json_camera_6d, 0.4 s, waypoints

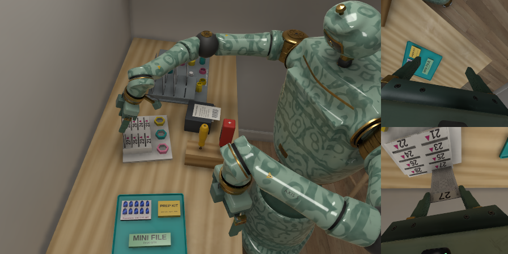R -244 -21 1081, -43 62 65, 15 76 -63, 68. L 84 204 748, -8 68 73, 30 71 -63, 110. Base. Camera 955, 8 -68 -73
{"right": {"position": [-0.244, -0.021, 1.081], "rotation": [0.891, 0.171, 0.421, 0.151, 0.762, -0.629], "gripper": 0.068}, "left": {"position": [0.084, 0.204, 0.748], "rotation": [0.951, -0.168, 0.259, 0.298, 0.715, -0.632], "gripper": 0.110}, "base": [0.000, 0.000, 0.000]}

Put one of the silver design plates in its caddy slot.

{"right": {"position": [-0.245, -0.012, 1.098], "rotation": [0.890, 0.191, 0.415, 0.154, 0.729, -0.667], "gripper": 0.058}, "left": {"position": [0.084, 0.204, 0.748], "rotation": [0.951, -0.167, 0.259, 0.298, 0.715, -0.632], "gripper": 0.110}, "base": [0.000, 0.000, 0.000]}
